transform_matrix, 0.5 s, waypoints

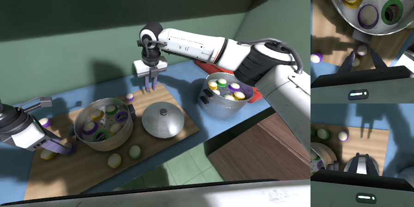R 558 -7 124, 16 5 -99, 31 -95 0, 24. L 310 359 68, -1 0 -100, -64 -77 0, 61. Base. Head -4 50. Camera 147 -5 490, 64 -4 -77, -7 -100 0
right matrix: 0.936 0.312 0.162 0.558 0.308 -0.950 0.052 -0.007 0.170 0.001 -0.985 0.124; gripper: 0.024
left matrix: 0.768 -0.640 -0.006 0.310 -0.640 -0.768 0.001 0.359 -0.005 0.003 -1.000 0.068; gripper: 0.061
base: 0.000 0.000 0.000
head: -0.070 0.873

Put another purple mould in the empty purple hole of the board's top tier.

left matrix: 0.768 -0.640 -0.005 0.310 -0.640 -0.768 0.000 0.359 -0.004 0.003 -1.000 0.040; gripper: 0.051
